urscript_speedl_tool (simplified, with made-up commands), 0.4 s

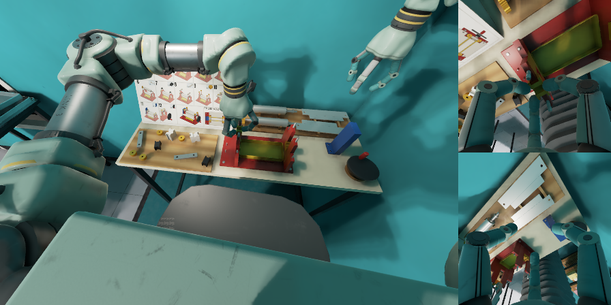R 418 282 457, 0 100 1, 23 1 -97, 65, tips 0 -41 147, 35 21 147, -35 21 147. L 26 390 359, 7 100 0, 99 -7 -11, 20, tips 0 23 133, 12 -9 132, -15 -9 132. Base. Camera 511, 0 83 56, 100 0 0

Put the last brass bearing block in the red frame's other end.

right: speedl(in_tool([0.000, 0.000, 0.000, 0.00, 0.00, 0.00]), a=5)
right: rq_move(138)
right: set_thumb([0.000, 0.000, 0.000])
right: set_index([0.000, 0.000, 0.000])
right: set_middle([0.000, 0.000, 0.000])
left: speedl(in_tool([0.000, -0.004, 0.023, 0.00, 0.00, 0.00]), a=5)
left: rq_move(245)
left: set_thumb([0.000, 0.000, 0.000])
left: set_index([0.000, 0.000, 0.000])
left: set_middle([0.000, 0.000, 0.000])
set_base([0.000, 0.000, 0.000])
